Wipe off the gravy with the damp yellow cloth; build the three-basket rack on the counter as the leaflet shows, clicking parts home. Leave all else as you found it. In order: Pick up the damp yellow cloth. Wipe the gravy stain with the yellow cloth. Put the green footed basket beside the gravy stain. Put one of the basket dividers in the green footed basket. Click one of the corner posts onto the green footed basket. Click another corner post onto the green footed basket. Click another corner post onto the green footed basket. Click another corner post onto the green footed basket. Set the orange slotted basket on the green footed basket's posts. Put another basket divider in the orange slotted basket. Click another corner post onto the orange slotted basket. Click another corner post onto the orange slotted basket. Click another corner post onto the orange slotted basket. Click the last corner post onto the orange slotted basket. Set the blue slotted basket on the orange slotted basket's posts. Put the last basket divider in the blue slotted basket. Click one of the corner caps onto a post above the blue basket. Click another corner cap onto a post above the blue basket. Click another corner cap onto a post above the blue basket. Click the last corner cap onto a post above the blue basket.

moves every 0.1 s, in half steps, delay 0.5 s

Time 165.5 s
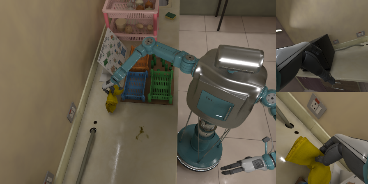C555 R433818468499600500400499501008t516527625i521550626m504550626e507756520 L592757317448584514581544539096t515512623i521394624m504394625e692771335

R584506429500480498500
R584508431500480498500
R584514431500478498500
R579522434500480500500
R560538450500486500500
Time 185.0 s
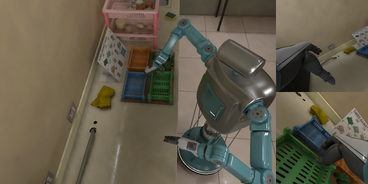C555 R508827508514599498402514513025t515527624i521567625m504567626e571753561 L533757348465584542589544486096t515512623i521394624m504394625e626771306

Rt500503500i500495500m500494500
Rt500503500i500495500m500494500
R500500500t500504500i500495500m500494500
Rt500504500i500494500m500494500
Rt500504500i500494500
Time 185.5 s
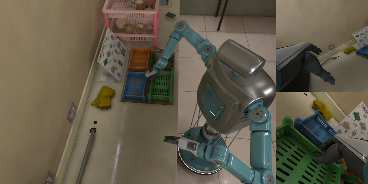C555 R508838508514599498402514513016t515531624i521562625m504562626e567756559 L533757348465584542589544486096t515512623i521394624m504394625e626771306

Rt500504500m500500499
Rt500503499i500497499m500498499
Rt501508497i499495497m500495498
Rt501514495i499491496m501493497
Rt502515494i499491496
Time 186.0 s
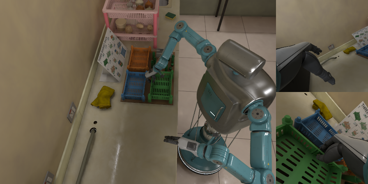C555 R508839508514599498402514513002t515536624i521554626m504553626e566756559 L533757348465584542589544486096t515512623i521394624m504394625e626771306

Rm501494497
Ri499491496
R498496500500500496500
R498492500499500490500
R496486500498500480500
R496480500497500472500
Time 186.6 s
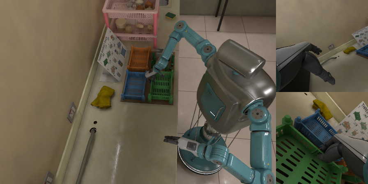C555 R508839508514599498402514513000t515538624i521551625m505552625e566756559 L533757349465584542589544486096t515512623i521394624m504394625e626771306

R496460499497500474500
R498430496
R496412486498494496500
R492414467498484498500
R485428447500476498500
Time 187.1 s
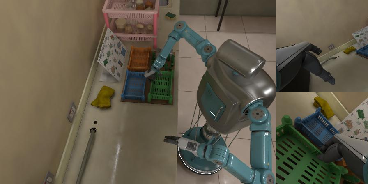C555 R508837508524597497404524513000t515537624i520551625m505551625e565756558 L533757349465584542589544486096t515512623i521394624m504394625e626771306

R482448432502468500500t500516495
R481464424500464500500
R480474422500462500500e443494463
R480480420500462498500e442496457
R478484420500462498500e442498451
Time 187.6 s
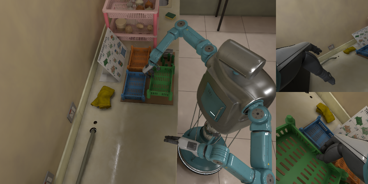C555 R507818503532595498406532505000t516537624i520551625m505550625e564754558 L533757349465584542589544486096t515512623i521394624m504394625e626771306

R480492420498462498500e445500448
R480492420498462500500
R480494422500462500500
R480494422500464500500
R480498420500464500500
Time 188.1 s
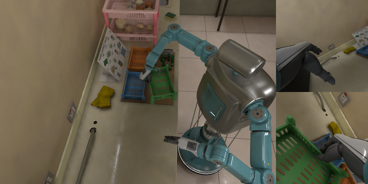C555 R502810483531595509409533474000t516537624i520551625m505550625e550753548 L533757349465584542589544486096t515512623i521394624m504394625e626771306

R482500420500462500500t499516494i500491497m500496499
R482500422498462500500
R480502422498462500500
R480506422500462498500
R482510422500462500500
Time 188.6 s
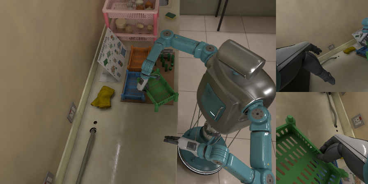C555 R496808463526595519423533445000t516537624i520552625m505551625e537754534 L533757348465584542589544486096t515512623i521394624m504394625e626771306

R482512422500462500500e480502422
R482514422500462500500
R480522422500462500500
R483532424500464500500
R484548433500468500500
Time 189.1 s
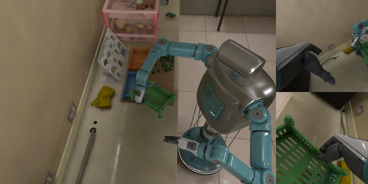C555 R491809442519595527448533421000t515537624i521552625m504551626e527755515 L533757349465584542589544486096t515512623i521394624m504394625e626771306

R487564447500474502500
R492568467500482502500
R496556484
R498536496
R500516500
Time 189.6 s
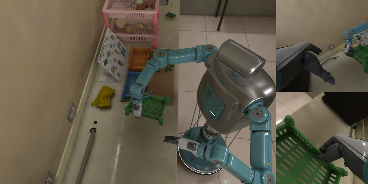C555 R486816421509595531477532408000t515537624i521552625m504551626e523759491 L533757348465584542589544486096t515512623i521394624m504394625e626771306

hold
hold
hold
hold
hold
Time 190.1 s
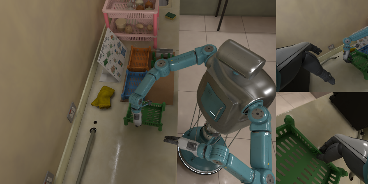C555 R484830415505595532487532406000t515537624i521552625m504551626e526767479 L533757349465584542589544486096t515512623i521394624m504394625e626771306

hold
R498512500500500498500
R496526500
R496532500498500496500
R496530500
R498526500498500498500
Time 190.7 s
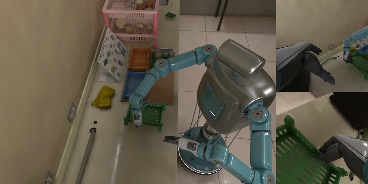C555 R484830415504595532487532406000t515537624i521552625m504551626e526767479 L533757348465584542589544486096t515512623i521394624m504394625e626771306

R500520500
R500518500
R500516500
R500508500
R500502500
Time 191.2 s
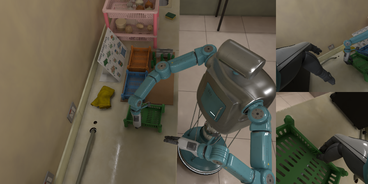C555 R483837415506595530487531406000t515537624i521552625m504551626e527770477 L533757348465584542589544486096t515512623i521394624m504394625e626771306

hold
hold
Rt500508497i500496498m500498498
Rt500501500i500500501m500499500
Rt500499500i500501500m500501500
Rt500499500i500502500m500502500
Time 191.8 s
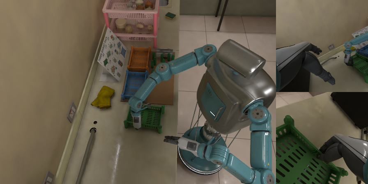C555 R483841415506595529487530405000t515537624i521552625m504551626e528773475 L533757348465584542589544486096t515512623i521394624m504394625e626771306

Rt500499500i500502500m500503500
Rt500498500i500503500m500503500
Rt500492500i500510500m500511500
Rt500488500i500514500m500515500
Rt500492500
Rt500497500m500506500
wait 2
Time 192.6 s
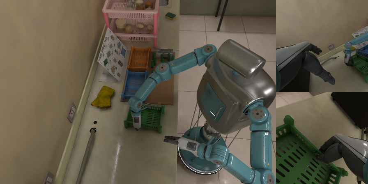C555 R483841415507595530487530406006t515534625i521555626m504555626e528773475 L533757348465584542589544486096t515512623i521394624m504394625e626771306

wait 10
R500480500
R500458502e490470519
R504440520498508500500e482464551
R511436541498520500500t500505500i500496500m500496500
R518450560498530500500t500507500i500494500m500494500
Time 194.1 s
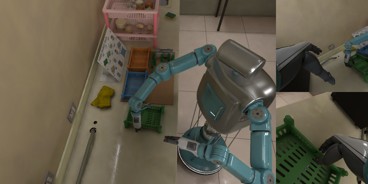C555 R483841415507595530487530406028t515525625i521568626m504568626e528773475 L533757348465584542589544486096t515512623i521394624m504394625e626771306

R521468574498534500500i500494500m500494500
R524480580496536500500t500504499i500497499m500498499
R526484579496538500500t500509497i500494498m500497498
R526490577496538500500t500501500i500499500m500499500
R525492575496538500500
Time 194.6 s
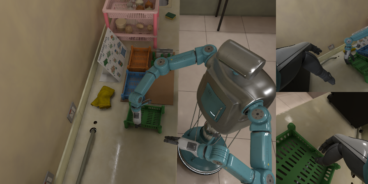C555 R484830419508596528481529406026t515526625i521567626m504568626e525766485 L533757348465584542589544486096t515512623i521394624m504394625e626771306

R524492578498538500500i500502501
R524490580498538500500t500498500e536484578
R524492578498538502500e539484574
R523494576498536502500e543488569
R524496578498536502500
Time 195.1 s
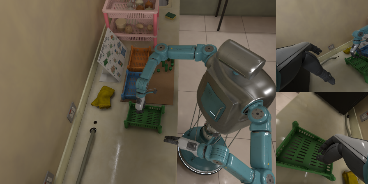C555 R491824440515597521451526417009t516536623i521559625m504561625e528763513 L533757349465584542589544486096t515512623i521394624m504394625e626771306

R524494580498538502500
R524494580498538502500
R524496578500538502500
R524498578500538502500
R526498577500536504500
